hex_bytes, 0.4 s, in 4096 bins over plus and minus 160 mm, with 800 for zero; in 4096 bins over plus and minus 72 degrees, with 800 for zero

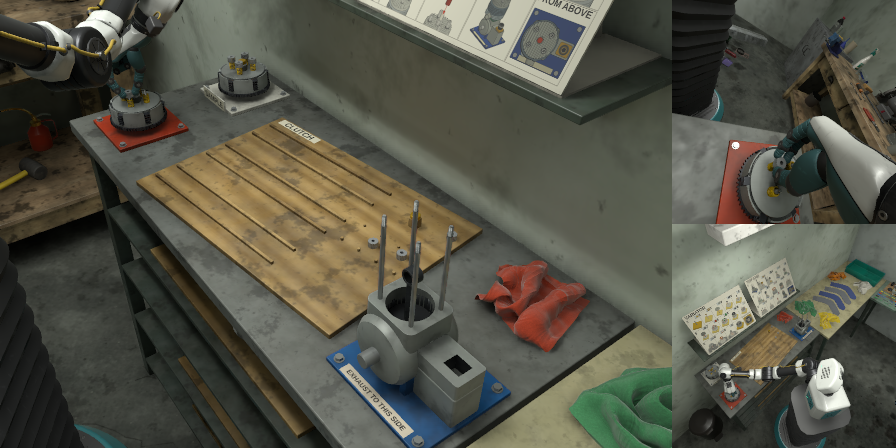R -438 656 1306, 0 100 0, -99 0 -16, 10, tips 14 33 124, 23 57 125, 6 59 125, -10 43 56, -22 42 51. Base. Camera 759, 0 61 79, 100 0 0

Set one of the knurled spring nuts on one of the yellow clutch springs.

7FC7F98148037FB880FFF800800800800800800800800800800800800800800800800800800
